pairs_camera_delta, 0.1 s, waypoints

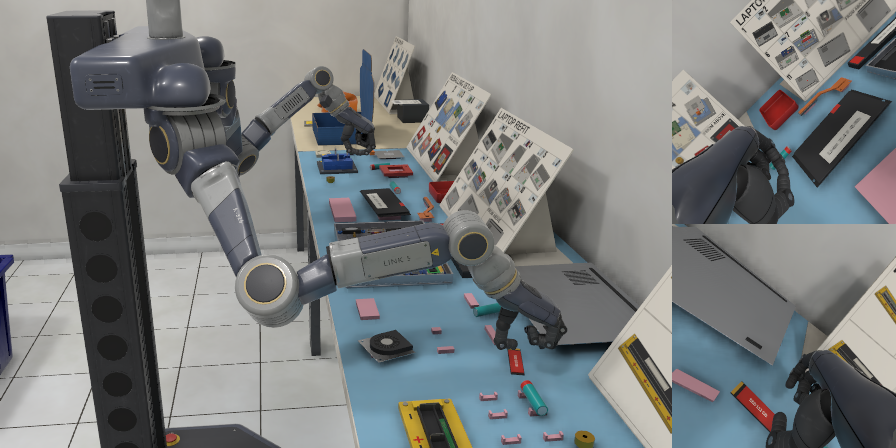R 308 204 1101, 1 93 36, 100 -2 4, 19, tips 17 23 106, 17 71 108, 6 43 74, -10 40 66, -21 39 59. L 66 -187 1897, 0 93 35, -100 -2 7, 0, tips 17 -41 106, 20 -50 107, 7 -45 63, -10 -43 56, -22 -42 51. Base. Camera 620, 0 -93 -36

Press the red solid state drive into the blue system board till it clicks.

R: position x=-4 y=+1 z=+10 rotation rx=+0.0 ry=+4.6 rz=+1.8 grip=-1 thumb thumb_x=-1 thumb_y=+2 thumb_z=+1 index index_x=+0 index_y=+0 index_z=-1 middle middle_x=+0 middle_y=+0 middle_z=+0 ring ring_x=+0 ring_y=+0 ring_z=+0 little little_x=+0 little_y=+0 little_z=+0 | L: position x=+0 y=+0 z=+0 grip=+1 thumb thumb_x=+3 thumb_y=-16 thumb_z=-11 index index_x=+3 index_y=+14 index_z=-11 middle middle_x=+0 middle_y=+0 middle_z=+0 ring ring_x=+0 ring_y=+0 ring_z=+0 little little_x=+1 little_y=+0 little_z=+1 | base forward=+0 left=+0 turn_left=+0.0
